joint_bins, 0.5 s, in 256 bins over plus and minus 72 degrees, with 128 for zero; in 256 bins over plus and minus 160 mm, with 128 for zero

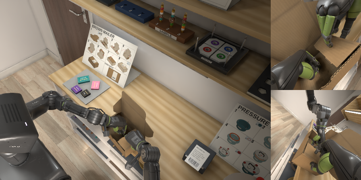R joints 34 47 -39 114 86 -59 -43, 426 -103 873, 19 26 -95, 13 95 28, 18, tips 16 23 123, 16 70 124, 6 43 72, -10 40 64, -21 39 58. L joints 52 29 -74 112 27 -70 60, 457 0 815, 4 -13 -99, -93 36 -9, 0, tips 15 -45 120, 25 -47 124, 4 -44 122, -10 -42 60, -21 -40 55. Torso joints 379. Base. Camera 73 -474 1876, 47 46 -75, 70 -72 0

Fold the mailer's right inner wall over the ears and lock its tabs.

127 124 129 117 138 126 117 1 128 123 130 127 134 130 128 128 124 128 128 125 128 128 125 128 128 128 128 128 128 128 0 128 129 128 129 127 129 128 128 128 128 128 128 128 128 128 128 128 128 128
